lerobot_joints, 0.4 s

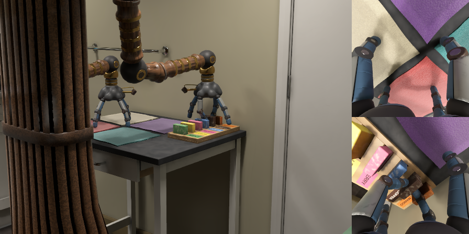R joints -52 22 61 88 -19 -95 -9, 654 -172 875, 6 0 -100, 100 -2 6, 16, tips 0 -20 177, 116 0 177, 0 16 176, -116 0 177. L joints 6 -14 -3 114 -1 -99 87, 428 253 843, 0 0 -100, 0 -100 0, 195, tips 0 110 179, 110 0 179, 0 -110 179, -110 0 179. Torso joints 565. Base. Camera -1085 -1470 1327, 74 64 -20, 65 -76 0
{"right_j1.pos": -52.3, "right_j2.pos": 22.1, "right_j3.pos": 61.0, "right_j4.pos": 87.9, "right_j5.pos": -18.9, "right_j6.pos": -94.9, "right_j7.pos": -8.7, "right_grip.pos": 8, "right_thumb_x.pos": 0.0, "right_thumb_y.pos": -19.5, "right_thumb_z.pos": 176.9, "right_index_x.pos": 115.9, "right_index_y.pos": 0.0, "right_index_z.pos": 176.8, "right_middle_x.pos": 0.0, "right_middle_y.pos": 16.5, "right_middle_z.pos": 175.5, "right_ring_x.pos": -116.2, "right_ring_y.pos": 0.0, "right_ring_z.pos": 177.2, "left_j1.pos": 5.7, "left_j2.pos": -14.0, "left_j3.pos": -2.9, "left_j4.pos": 113.5, "left_j5.pos": -0.7, "left_j6.pos": -99.5, "left_j7.pos": 87.1, "left_grip.pos": 100, "left_thumb_x.pos": 0.0, "left_thumb_y.pos": 109.8, "left_thumb_z.pos": 178.8, "left_index_x.pos": 109.9, "left_index_y.pos": 0.0, "left_index_z.pos": 178.8, "left_middle_x.pos": 0.0, "left_middle_y.pos": -109.9, "left_middle_z.pos": 178.8, "left_ring_x.pos": -109.8, "left_ring_y.pos": 0.0, "left_ring_z.pos": 178.8, "t1.pos": 565.4, "forward.pos": 0.0, "left.pos": 0.0, "turn_left.pos": 0.0}

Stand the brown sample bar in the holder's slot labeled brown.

{"right_j1.pos": -52.0, "right_j2.pos": 22.1, "right_j3.pos": 60.9, "right_j4.pos": 87.1, "right_j5.pos": -18.8, "right_j6.pos": -94.3, "right_j7.pos": -8.8, "right_grip.pos": 1, "right_thumb_x.pos": 0.0, "right_thumb_y.pos": -6.9, "right_thumb_z.pos": 169.7, "right_index_x.pos": 115.9, "right_index_y.pos": 0.0, "right_index_z.pos": 176.8, "right_middle_x.pos": 0.1, "right_middle_y.pos": 1.8, "right_middle_z.pos": 166.9, "right_ring_x.pos": -116.1, "right_ring_y.pos": 0.0, "right_ring_z.pos": 177.2, "left_j1.pos": 5.7, "left_j2.pos": -13.9, "left_j3.pos": -3.0, "left_j4.pos": 113.4, "left_j5.pos": -0.7, "left_j6.pos": -99.5, "left_j7.pos": 87.1, "left_grip.pos": 100, "left_thumb_x.pos": 0.0, "left_thumb_y.pos": 109.8, "left_thumb_z.pos": 178.8, "left_index_x.pos": 109.9, "left_index_y.pos": 0.0, "left_index_z.pos": 178.8, "left_middle_x.pos": 0.0, "left_middle_y.pos": -109.9, "left_middle_z.pos": 178.8, "left_ring_x.pos": -109.8, "left_ring_y.pos": 0.0, "left_ring_z.pos": 178.8, "t1.pos": 565.2, "forward.pos": 0.0, "left.pos": 0.0, "turn_left.pos": 0.0}
